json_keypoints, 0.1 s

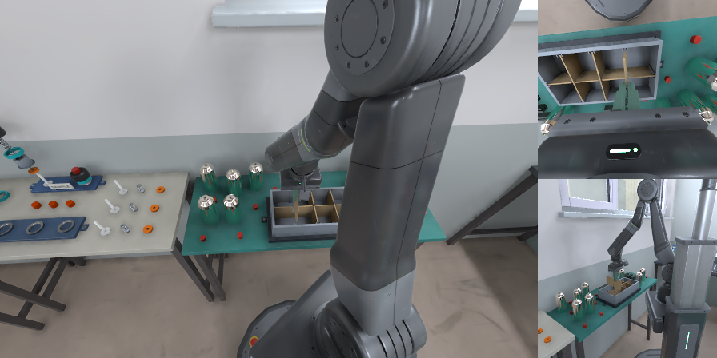R 232 333 161, 5 6 -100, -79 61 0, 2. Base. Camera -119 61 745, 43 50 -75, 76 -65 0
{"arm": {"points": [225.8, 325.5, 280.7, 240.1, 326.0, 161.1, 222.9, 339.3, 161.1]}, "base": [0.0, 0.0, 0.000]}

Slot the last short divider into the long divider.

{"arm": {"points": [226.1, 324.9, 279.2, 239.8, 325.9, 159.6, 224.0, 338.2, 159.6]}, "base": [0.0, -0.1, 0.000]}
